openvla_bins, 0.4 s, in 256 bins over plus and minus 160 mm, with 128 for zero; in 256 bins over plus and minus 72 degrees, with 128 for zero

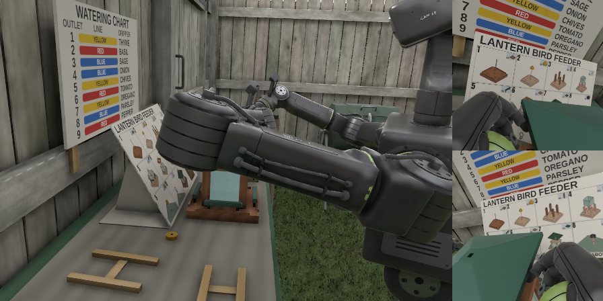R 47 -58 1091, -14 77 -63, -99 -10 10, 28, tips 15 17 124, 15 76 126, 6 43 74, -10 40 66, -21 39 60. L -30 -14 921, 2 30 95, 100 8 -4, 27, tips 15 -18 124, 15 -76 125, 6 -43 74, -10 -40 66, -21 -39 60. Base. Camera 1271, 4 -96 -26

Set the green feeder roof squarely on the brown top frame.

128 129 128 128 128 128 73 128 128 128 128 127 128 128 128 128 128 128 128 128 128 128 128 129 128 128 127 128 74 128 128 128 127 128 128 128 128 128 128 128 128 128 128 128 128 128 128
